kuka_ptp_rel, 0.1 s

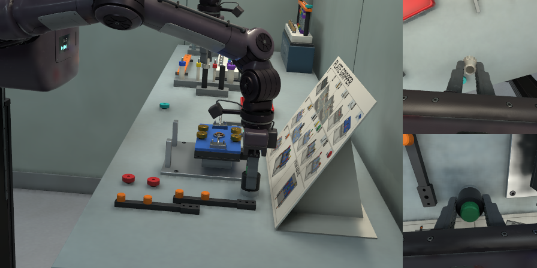R joints 107 20 -130 63 -66 29 -51, 618 -211 34, 0 0 -100, -9 100 0, 39. L joints 147 53 -136 110 -82 30 116, 441 304 183, 0 0 -100, -35 -94 0, 17. Torso joints 679. Base. Camera 653 -1411 525, -12 94 -32, 99 14 6

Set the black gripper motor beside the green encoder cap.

R: GRIP(55.9)
L: GRIP(0.0)
